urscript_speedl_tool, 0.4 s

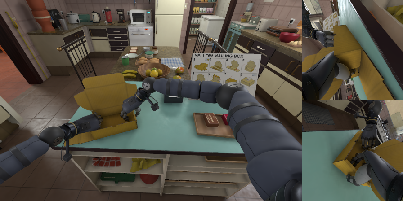R -106 499 465, -6 97 24, -92 4 -39, 34, tips 15 22 123, 23 73 125, 6 70 124, -10 40 65, -21 39 58. L -296 514 439, -20 57 79, -97 1 -25, 0, tips 12 -43 122, 16 -55 125, 4 -54 125, -12 -53 121, -28 -51 109. Base. Head -19 40. Camera 536, 0 64 77, 100 0 0

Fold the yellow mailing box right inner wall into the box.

speedl(in_tool([0.004, -0.008, 0.013, 0.09, 0.00, -0.03]), a=5) # right
rq_move(188) # right
set_thumb([0.000, 0.008, 0.000]) # right
set_index([-0.001, -0.008, -0.001]) # right
set_middle([0.000, -0.006, 0.001]) # right
set_ring([0.000, 0.000, -0.002]) # right
set_little([-0.002, 0.002, -0.003]) # right
speedl(in_tool([0.000, 0.000, 0.000, 0.00, 0.00, 0.00]), a=5) # left
rq_move(255) # left
set_thumb([0.000, 0.000, 0.000]) # left
set_index([0.000, 0.000, 0.000]) # left
set_middle([0.000, 0.000, 0.000]) # left
set_ring([0.000, 0.000, 0.000]) # left
set_little([0.000, 0.000, 0.000]) # left
set_base([0.000, 0.000, 0.000])
set_head([0.00, 0.00])
